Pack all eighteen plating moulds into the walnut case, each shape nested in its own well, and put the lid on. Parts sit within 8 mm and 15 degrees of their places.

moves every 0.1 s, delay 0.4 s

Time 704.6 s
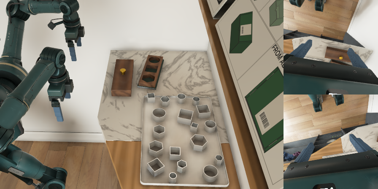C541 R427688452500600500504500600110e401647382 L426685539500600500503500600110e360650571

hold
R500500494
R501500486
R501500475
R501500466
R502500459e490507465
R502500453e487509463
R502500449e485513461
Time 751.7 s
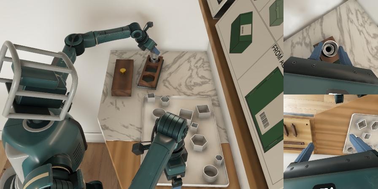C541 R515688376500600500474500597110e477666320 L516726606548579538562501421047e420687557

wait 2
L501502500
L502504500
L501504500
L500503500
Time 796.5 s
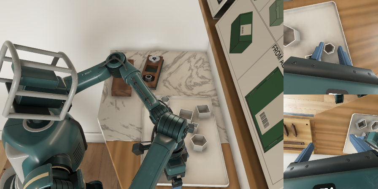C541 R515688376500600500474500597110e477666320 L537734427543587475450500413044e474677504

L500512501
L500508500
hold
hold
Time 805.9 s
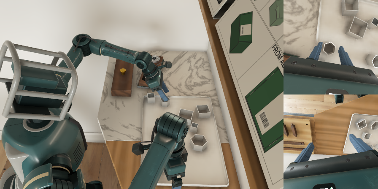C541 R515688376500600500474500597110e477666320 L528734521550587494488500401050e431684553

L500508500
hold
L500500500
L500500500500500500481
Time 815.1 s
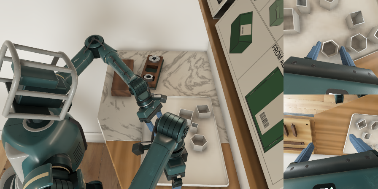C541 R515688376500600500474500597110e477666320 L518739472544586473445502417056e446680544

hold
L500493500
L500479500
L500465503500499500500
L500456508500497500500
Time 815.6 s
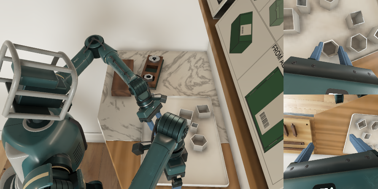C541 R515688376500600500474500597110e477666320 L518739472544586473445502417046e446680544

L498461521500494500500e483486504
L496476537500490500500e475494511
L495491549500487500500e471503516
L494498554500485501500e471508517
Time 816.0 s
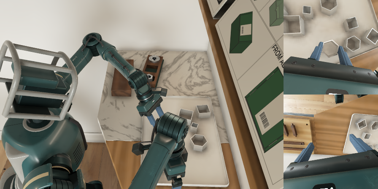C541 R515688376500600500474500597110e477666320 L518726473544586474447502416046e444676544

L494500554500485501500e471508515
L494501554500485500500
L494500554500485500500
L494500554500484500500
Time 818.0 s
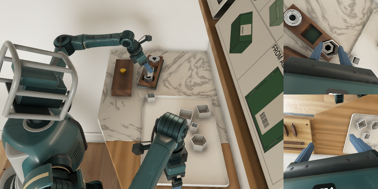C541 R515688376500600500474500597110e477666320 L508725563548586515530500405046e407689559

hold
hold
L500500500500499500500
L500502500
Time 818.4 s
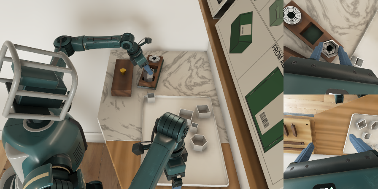C541 R515688376500600500474500597110e477666320 L508728564548586515530500405046e407690560

L501504500
L500505500
L500505500
L500506500
L500506500
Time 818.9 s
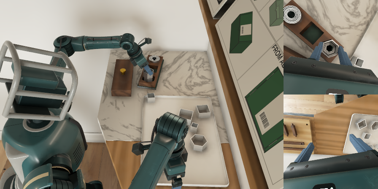C541 R515688376500600500474500597110e477666320 L508729564548586516531500405046e407690560

L500506500
L500505500
L500505500
L500506500
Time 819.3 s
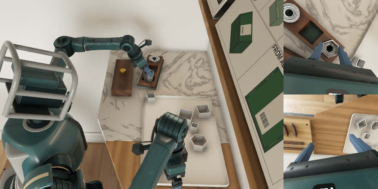C541 R515688376500600500474500597110e477666320 L508731564548586516531500405046e407691560

L499506500
L499506500
L500506499
L500506499
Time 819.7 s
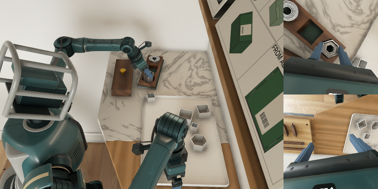C541 R515688376500600500474500597110e477666320 L508733564548586516531500405046e407691560

L500505500
L500504500
hold
L500501500
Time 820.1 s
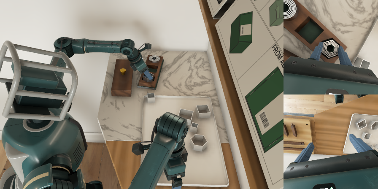C541 R515688376500600500474500597110e477666320 L508736564548586516531500405046e407692560

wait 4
L500501501
hold
hold
L500501501500500500510
L500501501500500500508
hold
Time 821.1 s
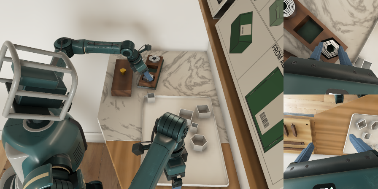C541 R514688376500600500474500597110e477666320 L508737564548586516531500405046e407692560

hold
L500499499
L500490499
L501479499500500500510
L502478484500503500500e504489498
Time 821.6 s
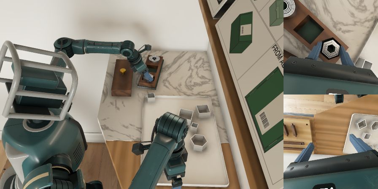C541 R515688376500600500474500597110e477666320 L508738564548586516531500405054e407693560

L502483465500507500500
L503491453500509500500
L503497448500510501500
L503500445500511501500
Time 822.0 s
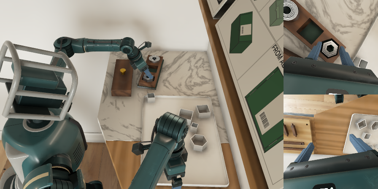C541 R515688376500600500474500597110e477666320 L508731561548586515529500404064e407690560

L503501445500511500500
L503500445499511500500e517489496
L503500445499511500500e520487494
L503500445500511500500e524487492
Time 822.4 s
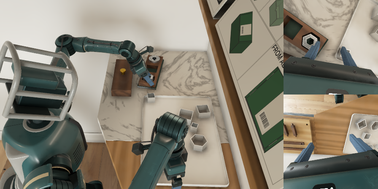C541 R515688376500600500474500597110e477666320 L509729540549587508515501401064e411688559

L503500446500511500500e526489491
L503500446499511500500e527487489
L503500445499511500500
L503500445500511500500
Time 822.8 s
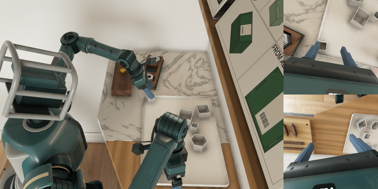C541 R515688376500600500474500597110e477666320 L511729516550586500499501400064e420683556

L503501445500511501500
L503500446499511500500e532488479
L503500446499511500500e532488476
L503499446500511500500e532490474
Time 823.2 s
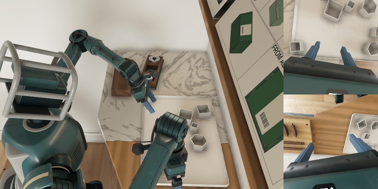C541 R515688376500600500474500597110e477666320 L512729492549587492483501402064e432677550

L503500446500511500500e532492472
L502506452500510500500e529496473
L502512460499508500500e525501477
L501516474499505500500
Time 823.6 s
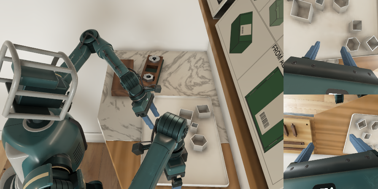C541 R515688376500600500474500597110e477666320 L513729468547587484467500406064e446672540

L500517487500503500500
L500512496
L500505499
hold
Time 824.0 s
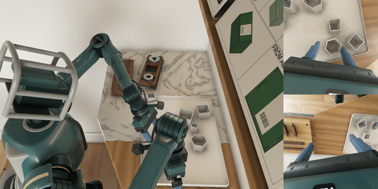C541 R515688376500600500474500597110e477666320 L513733451544587478456500410064e457672530

hold
hold
hold
hold
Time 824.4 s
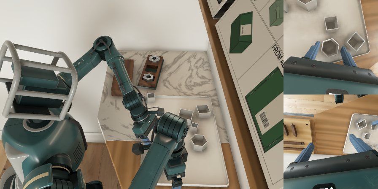C541 R515688376500600500474500597110e477666320 L513736449544587478455500411064e459673529

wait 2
L501505500499499500500
L501511499
L500512499
L500510499
hold
L500502500
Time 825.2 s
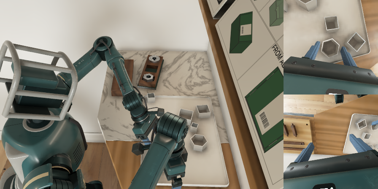C541 R515688376500600500474500597110e477666320 L514738449544587477456499410064e459675529

hold
L500500500500500499480
hold
hold
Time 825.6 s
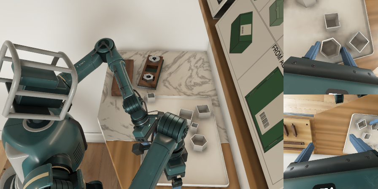C541 R515688376500600500474500597110e477666320 L514741449544587477456499410064e460676529

hold
hold
hold
hold
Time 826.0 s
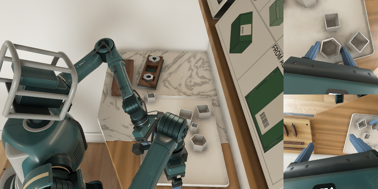C541 R515688376500600500474500597110e477666320 L514741449545586477456500410064e460676529

hold
L500492500
L500479500
L500465502
L500455505500499500500e486480502
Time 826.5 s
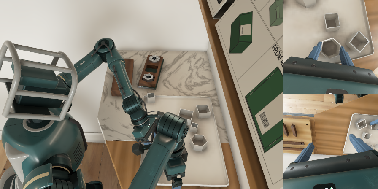C541 R515688376500600500474500597110e477666320 L514741449545586477456500410053e460676529

L499458517500496500500e481482508
L498472535500493500500e475492519
L498487548500491500500e472502526
L497497553500490501500e470507528
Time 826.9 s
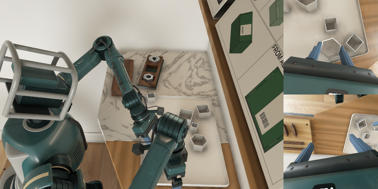C541 R515688376500600500474500597110e477666320 L514730450545586478456500410053e456670530

L497500554501489501500e470509526
L497500554501489500500e470511524
L497500554501489500500e469512522
L497500554500490500500e469512519
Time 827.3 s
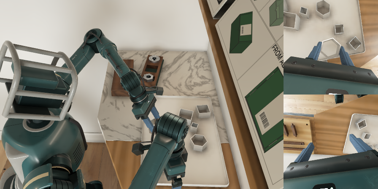C541 R515688376500600500474500597110e477666320 L513720466547586482466499406053e444670540

L498500555500490500500e470513517
L498500554500489500500e472513515
L497500554500489500500e474513512
L497500554501489500500e476512510
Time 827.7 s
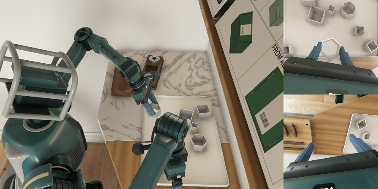C541 R515688376500600500474500597110e477666320 L512720489549587491482500402053e431675550

L497500555501489500500e478512508
L497500555500489500500e480511506
L497500552500490500500e483510505
L497499550501490500500e486508504
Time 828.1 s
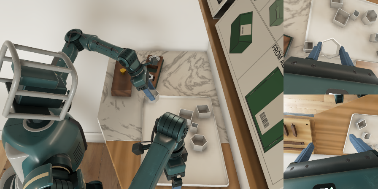C541 R515688376500600500474500597110e477666320 L511720513550586498497499400053e419680556

L497500546501491500500e488507503
L498500543500491500500e491506502
L498501539500492500500e494504501
L498502535501493500500
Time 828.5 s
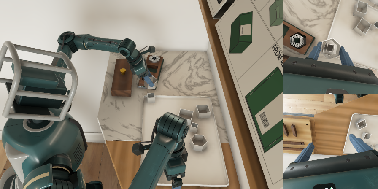C541 R515688376500600500474500597110e477666320 L510720536550587506513499401053e412685558

L498505528501494500500
L498509522500496500500
L499513516500497500500
L500513510
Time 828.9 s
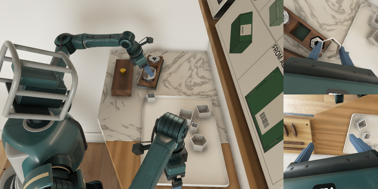C541 R515688376500600500474500597110e477666320 L509720555548587512525499403053e409687559

L500512504500499500500
L500509501
L500505500
hold
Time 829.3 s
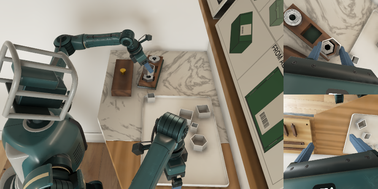C541 R515688376500600500474500597110e477666320 L508724563548587515531500405053e408689559

L500501500
hold
hold
L500501500
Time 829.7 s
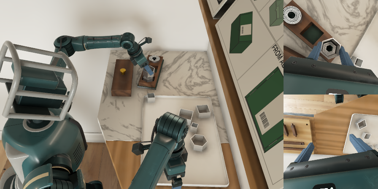C541 R515688376500600500474500597110e477666320 L508728564548587515531500405053e408690560

L499503500
L499505499
L499506499
L500506500
L500505500
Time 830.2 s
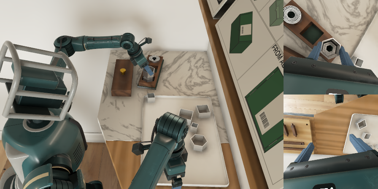C541 R515688376500600500474500597110e477666320 L508728564547587515531500405053e407690560

L500505500
L500506500
L500506500
L500506500
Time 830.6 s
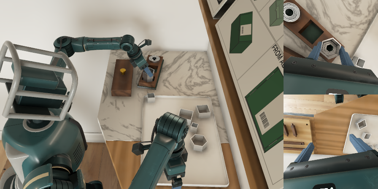C541 R515688376500600500474500597110e477666320 L508731564547587515531500405053e407691560

L500505500
L500505500
L500505500
L500506500
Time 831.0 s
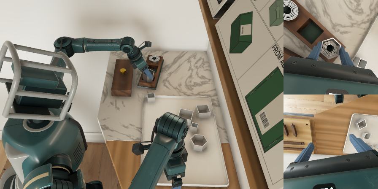C541 R515688376500600500474500597110e477666320 L508733564547587515531500405053e407692560

L500506500
L500506500
L500505500
L500504500
